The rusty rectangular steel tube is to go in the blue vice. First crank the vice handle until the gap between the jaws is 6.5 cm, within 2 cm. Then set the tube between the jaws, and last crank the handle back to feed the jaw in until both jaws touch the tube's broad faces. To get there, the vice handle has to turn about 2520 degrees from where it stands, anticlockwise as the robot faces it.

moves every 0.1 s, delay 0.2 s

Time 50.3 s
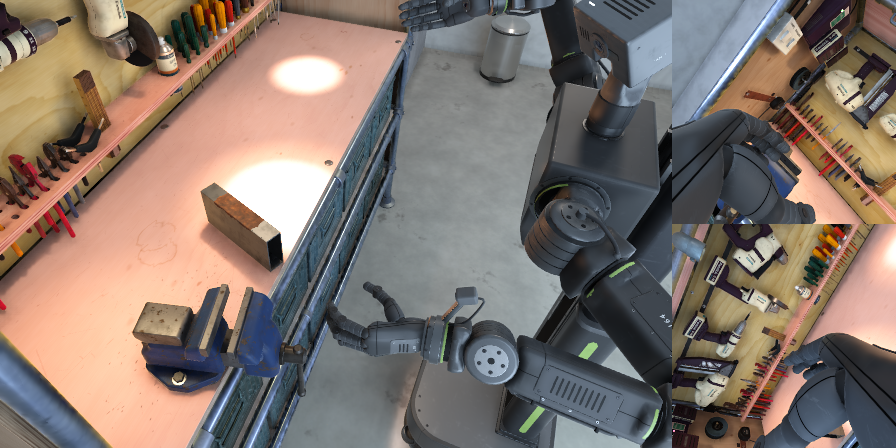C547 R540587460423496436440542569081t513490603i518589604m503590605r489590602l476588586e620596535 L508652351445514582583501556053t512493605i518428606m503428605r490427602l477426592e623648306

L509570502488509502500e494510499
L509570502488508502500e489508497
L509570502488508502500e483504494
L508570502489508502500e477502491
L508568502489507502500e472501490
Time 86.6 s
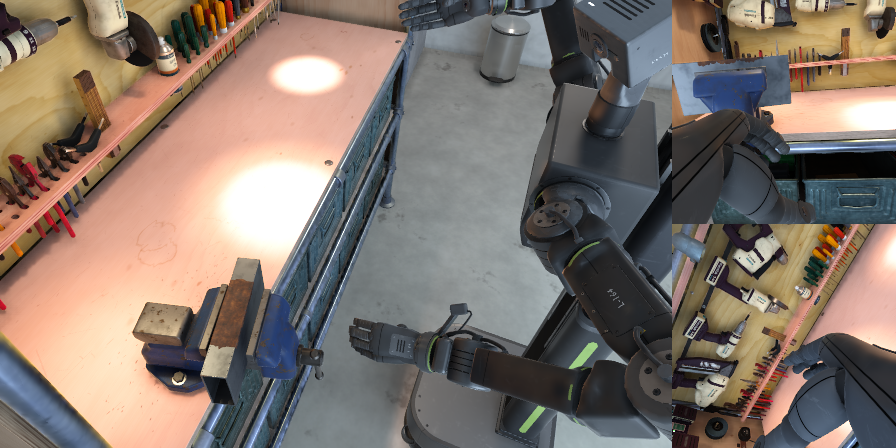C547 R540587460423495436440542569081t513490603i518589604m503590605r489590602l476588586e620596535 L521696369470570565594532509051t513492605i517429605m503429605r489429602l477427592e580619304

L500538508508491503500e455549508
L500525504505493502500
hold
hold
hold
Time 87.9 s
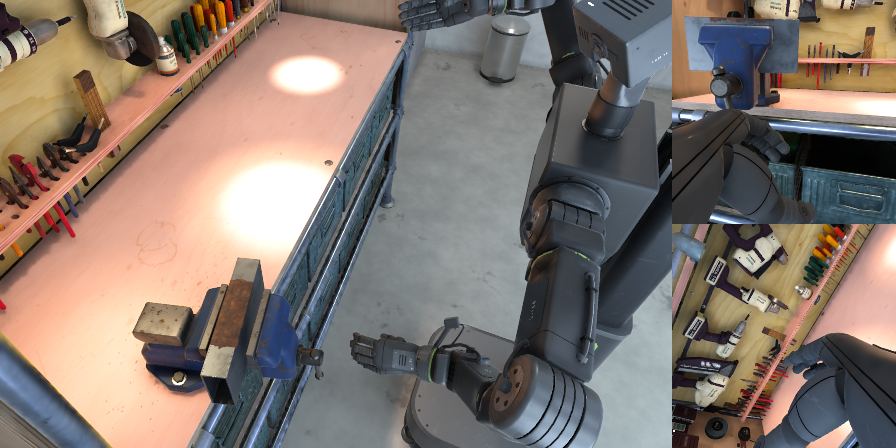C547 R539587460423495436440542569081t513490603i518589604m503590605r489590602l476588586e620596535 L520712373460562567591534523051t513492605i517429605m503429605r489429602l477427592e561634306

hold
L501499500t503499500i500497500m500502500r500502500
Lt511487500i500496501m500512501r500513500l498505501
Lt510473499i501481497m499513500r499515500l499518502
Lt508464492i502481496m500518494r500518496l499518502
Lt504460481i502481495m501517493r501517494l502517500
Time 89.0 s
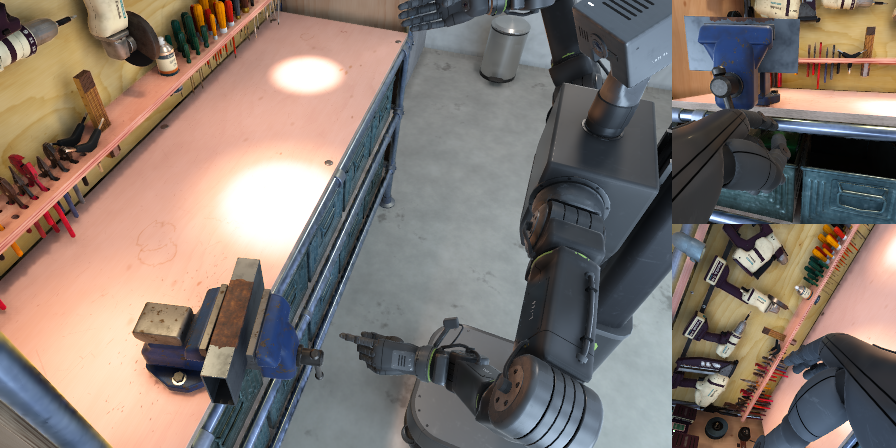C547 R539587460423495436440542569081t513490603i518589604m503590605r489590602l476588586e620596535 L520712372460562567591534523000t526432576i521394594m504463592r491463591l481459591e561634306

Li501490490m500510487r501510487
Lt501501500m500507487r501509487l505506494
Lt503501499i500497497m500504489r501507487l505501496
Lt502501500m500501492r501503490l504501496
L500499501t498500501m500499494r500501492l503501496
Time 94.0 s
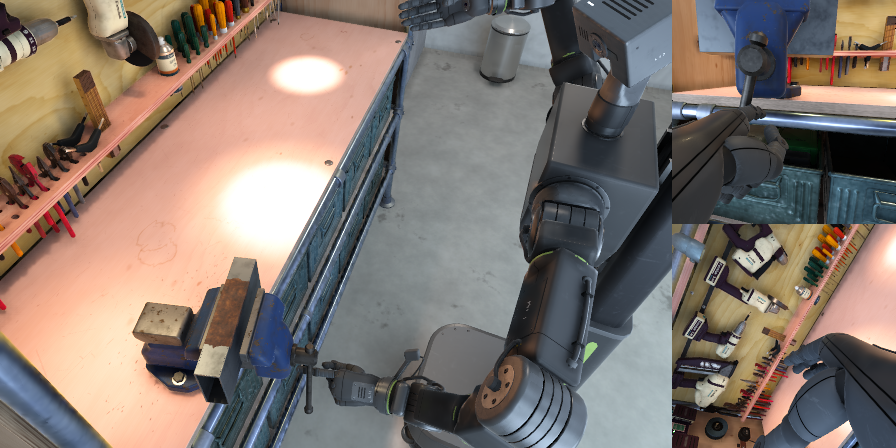C547 R539587460423495436440542568081t513490603i518589604m503590605r489590602l476588586e620596535 L501718354460562568591535522000t526430573i513381582m504466554r492468549l482469546e558635308

L497434482i515494492
L501433509i515494492
L504440532i515496494
L507458552i514500498e503468514
L509479563i513504504e497494505
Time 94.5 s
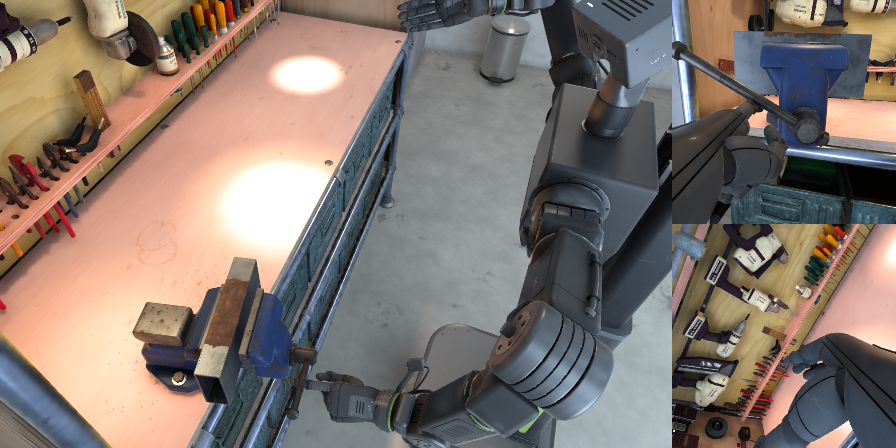C547 R539587460423496436440542569081t513490603i518589604m503590605r489590602l476588586e620596535 L500698350460562567591534523000t526430573i523377578m504466554r492468549l482469546e558611314

L509505564i509506507
L509528558i502506507
L507547541i494508510
L504560521i486507508
L501563495i486506505
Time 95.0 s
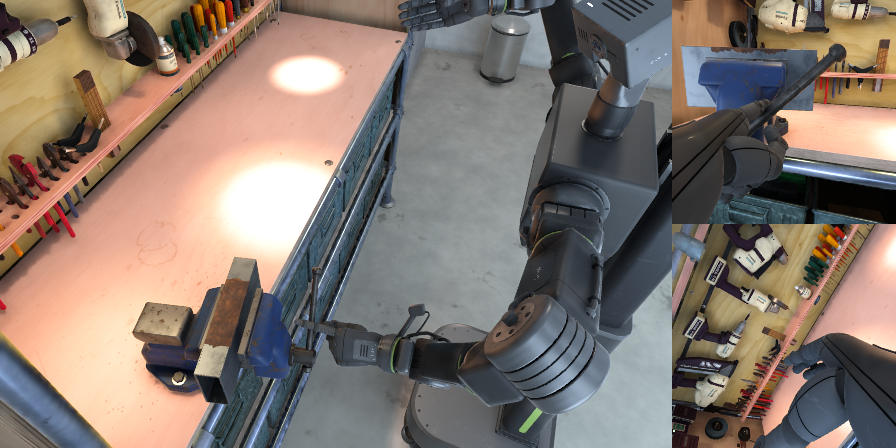C547 R539587460423496436440542569081t513490603i518589604m503590605r489590602l476588586e620596535 L502700372459561568591534524000t526430573i529381583m504466554r492468549l482469546e556620312

L499560474i486499497
L497546459i489495492
L497531454i495493490
L498516464i502492488
L499507478i510492489
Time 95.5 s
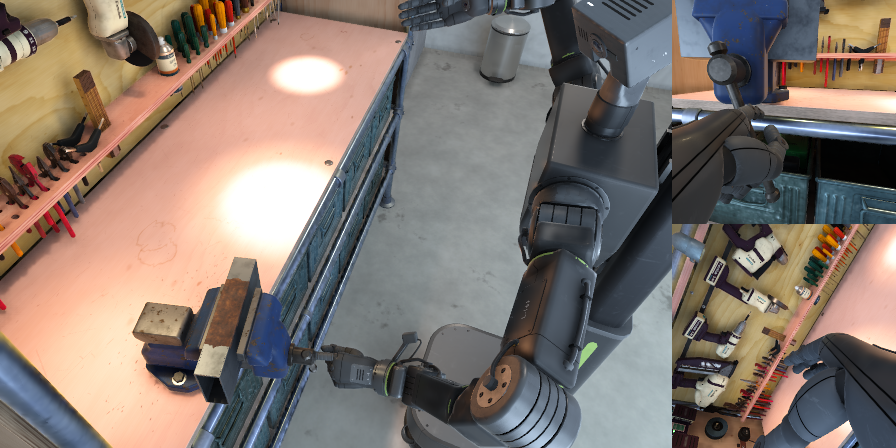C547 R539587460423495436440542569081t513490603i518589604m503590605r489590602l476588586e620596535 L501720365459561568591535522000t526430573i515380581m504466554r492468549l482469546e557639308

L500502489i515496494
Li514503503
Li511506507
Li502505507
L501499498i493503506
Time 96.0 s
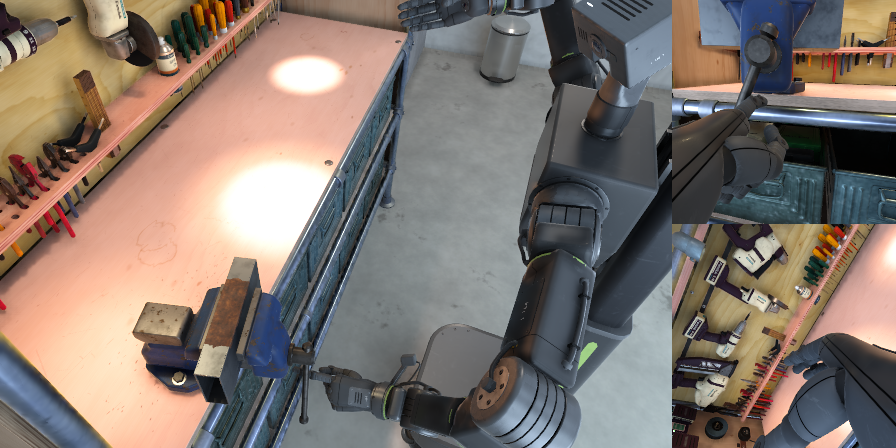C547 R539587460423495436440542568081t513490603i518589604m503590605r489590602l476588586e620596535 L501722359460562568591535523000t526430573i533378578m504466554r492468549l482469546e557638308

L499494485i490500502
L497486471i491499499
L495470463
L495454462i492494493
L496440475i490494492
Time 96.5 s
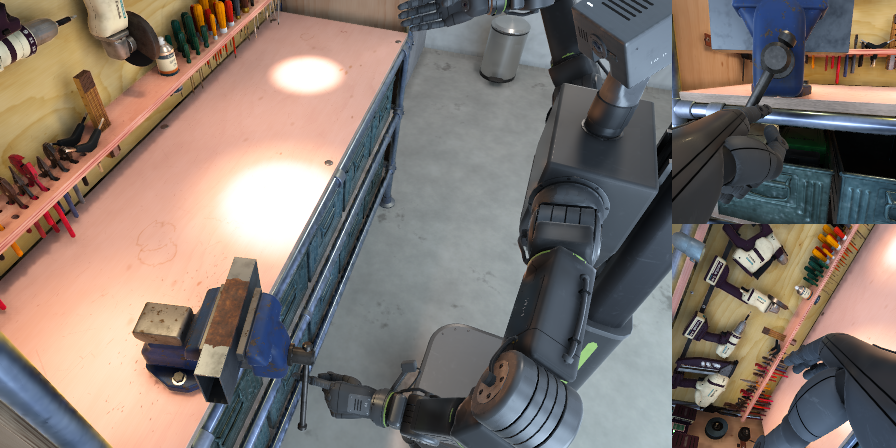C547 R539587460423495436440542569081t513490603i518589604m503590605r489590602l476588586e620596535 L500719353460562567591534523000t526430573i525384587m504466554r492468549l482469546e556633309

L499433494i490494492
L502437519i496495493
L505446540i507495493
L507466556i515495493e500475513
L509487564i515494492
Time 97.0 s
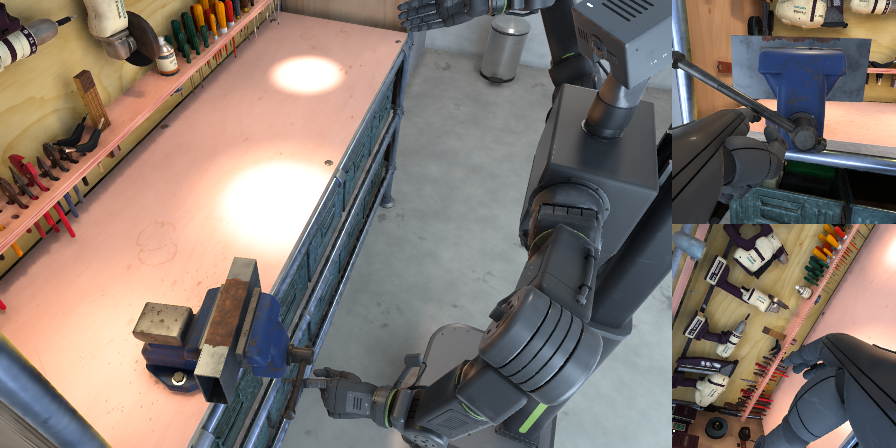C547 R539587459423496436440542569081t513490603i518589604m503590605r489590602l476588586e620596535 L499697351460562567591534524000t526430573i511381581m504466554r492468549l482469546e555609317

L509513562i515495493
L508534554i514500500
L506551535i513506508
L503561515i510506507
L500561489i502505507
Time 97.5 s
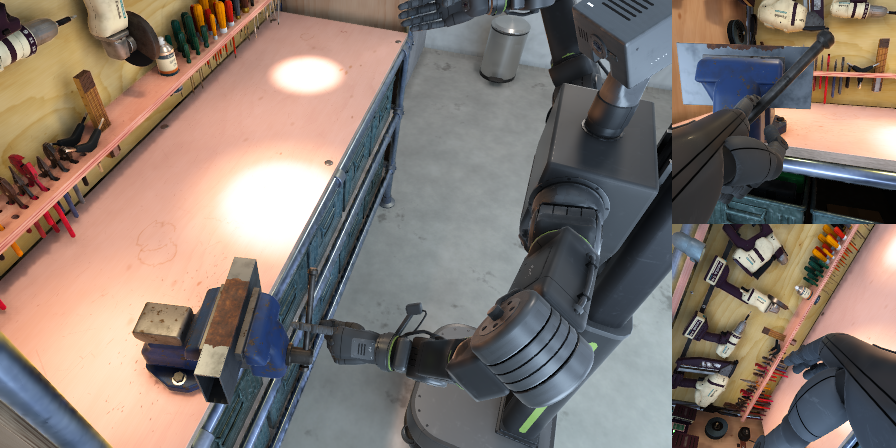C547 R539587460423496436440542569081t513490603i518589604m503590605r489590602l476588586e620596535 L501701373459561568591534524000t526430573i529375574m504466554r492468549l482469546e553621313

L497555468i491507510
L495538449i485506509
L493518438i485508510
L493493437i486506506
L493470442i486500498
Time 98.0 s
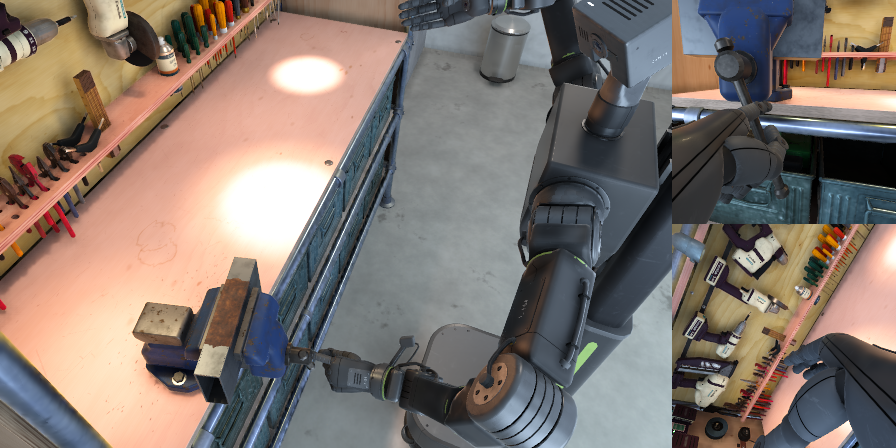C547 R540587460423495436440542569081t513490603i518589604m503590605r489590602l476588586e620596535 L500720362459561568591535523000t526430573i525385587m504466554r492468549l482469546e556638309

L494450458i487493491
L496437477i492491490
L498435500i502487487e492433530
L501440518i515487486
L504453531i515487485
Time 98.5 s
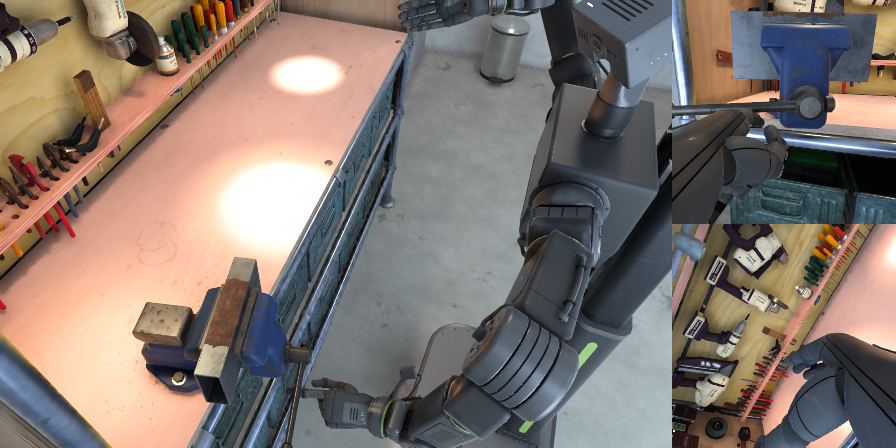C547 R539587460423495436440542569081t513490603i518589604m503590605r489590602l476588586e620596535 L498704347460562568591534523000t526430573i509385585m504466554r492468549l482469546e551615316

L505466536i515490485
L505478529i515493487
Li515498495
Li514500499
Li514501502
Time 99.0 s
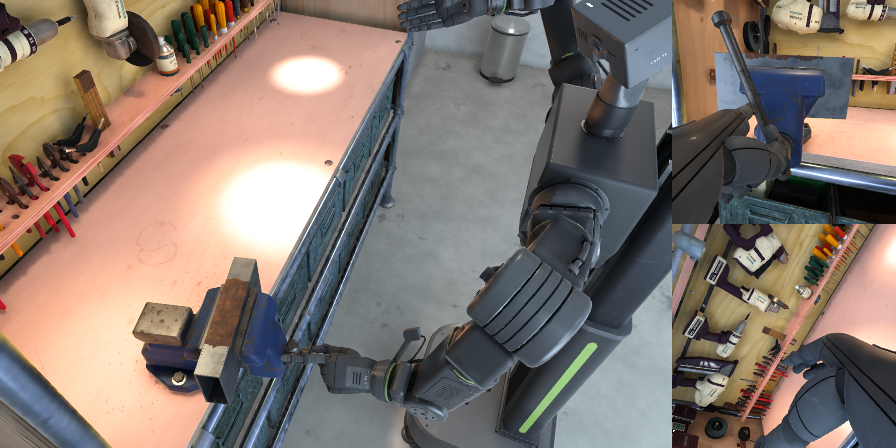C547 R539587459423496436440542569081t513490603i518589604m503590605r489590602l476588586e620596535 L498693356460561568591532525000t526430573i515373572m504466554r492468549l482469546e552604322

Li514502502
Li514502503
R503500503 Li514505506
L502495503t498513515i510527524m500502514r500503513l502503510
L502502489t490549531i505569529m499481545r498485544l500495533
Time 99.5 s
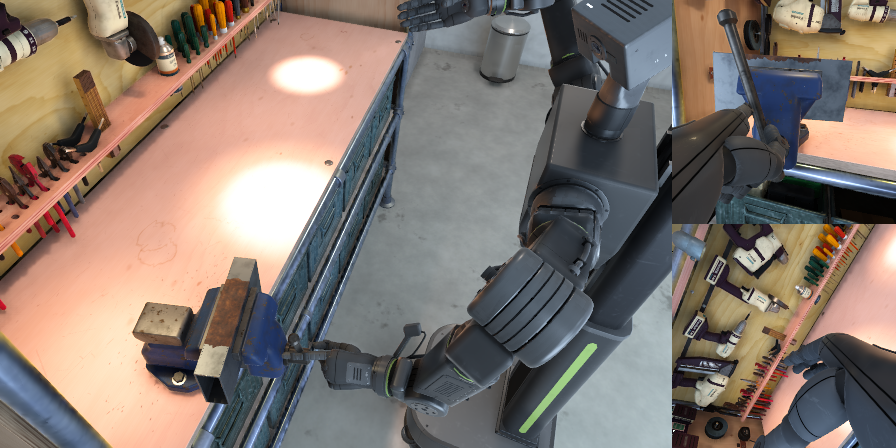C547 R539587459423496436440542569081t513490603i518589604m503590605r489590602l476588586e621597535 L499692357460560569591531526000t526430573i513376576m504466554r492468549l482469546e552604322

L504511475t490564529i505570524m499462550r497457551l497473545
L516518471t490554518i505555513m499457536r497449538l495447533
L533520471t493536503i505536502m500470511
R508497500 L550516475t496517499i502532500m500480503r500483501e513515483
L558511482t498509499m500488500r500494500l498491497e523511480
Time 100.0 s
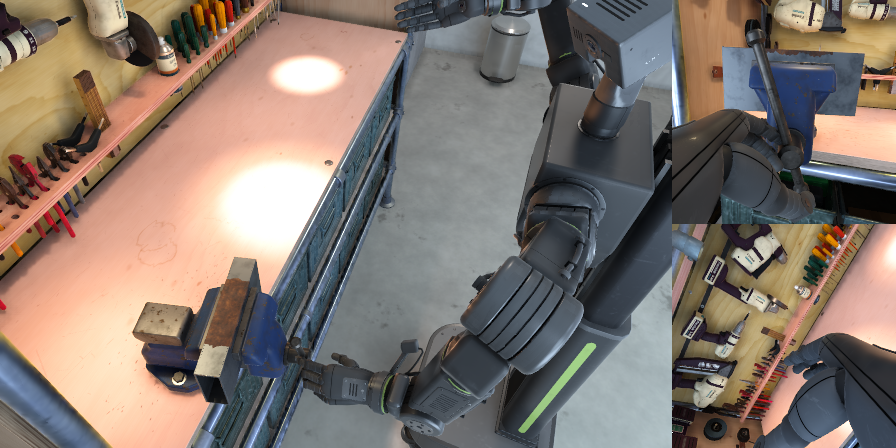C547 R538587461423496436441542568081t513490603i518589604m503590605r489590602l476588586e621596535 L500697349460561568591534524054t515493605i517423606m504430605r489425602l478428592e552607320

L554506488i500485501e527505482
L548502494i499475501m500496500l500498499e526502485
R499501502 L538500497i499475500l501500500e521501489
L529499499e514500493
L519499500e509500496
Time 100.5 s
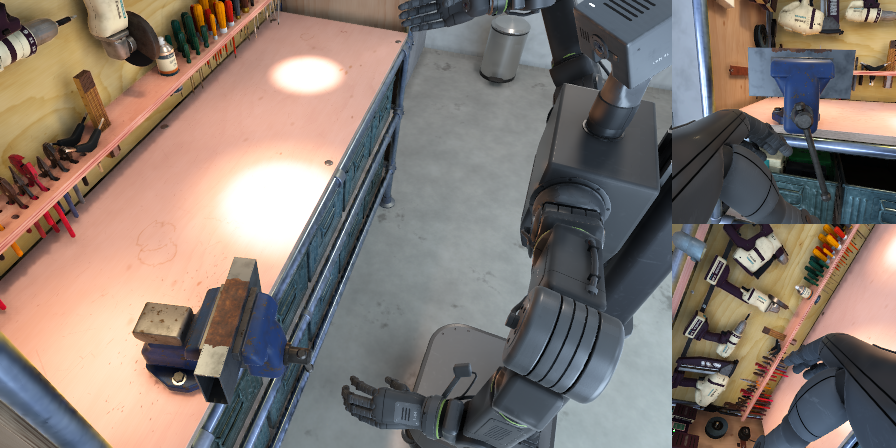C547 R539587460423496436440542568081t513490603i518589604m503590605r489590602l476588586e620596535 L520700344459562567591535523068t513502604i518425606m504419605r489419602l477419589e561610313

hold
hold
L502499500l500499500
R501500501
hold
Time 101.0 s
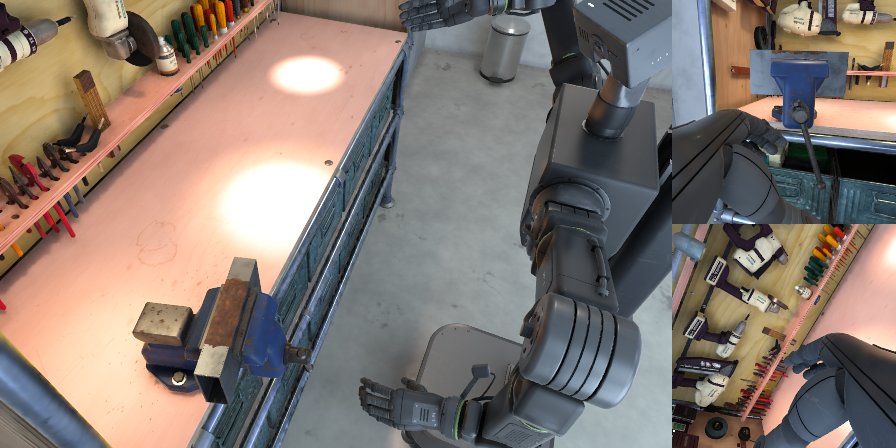C547 R539587460423496436440542569081t513490603i518589604m503590605r489590602l476588586e620596535 L524700343459562567591535523071t513502604i518420605m504419605r489419602l477419589e563610312

hold
hold
hold
hold
hold
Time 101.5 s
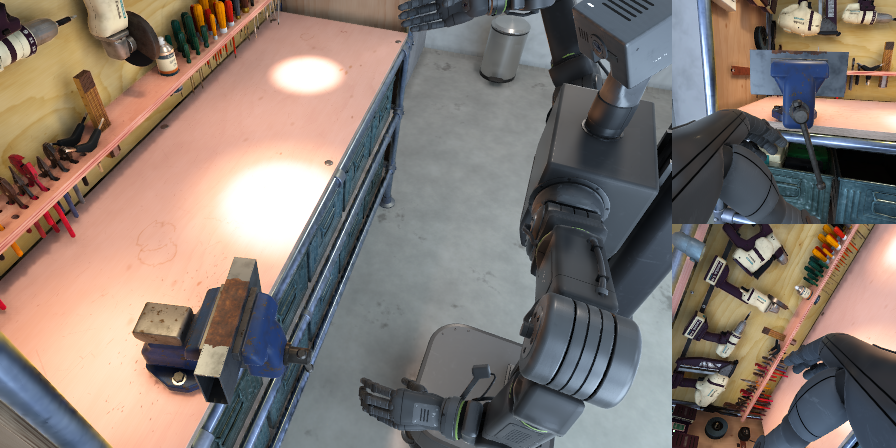C547 R539587460423496436440542569081t513490603i518589604m503590605r489590602l476588586e620597535 L525700343459562568591535523071t513502604i518420605m504419605r489419602l477419589e563610312

hold
hold
hold
hold
hold
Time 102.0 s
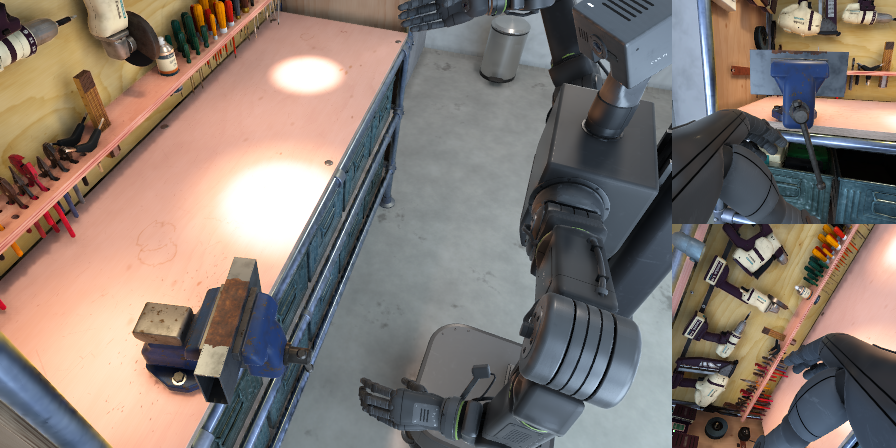C547 R539587460423496436440542569081t513490603i518589604m503590605r489590602l476588586e620597535 L524700343460562568591535523071t513502604i518420605m504419605r489419602l477419589e563610312

done
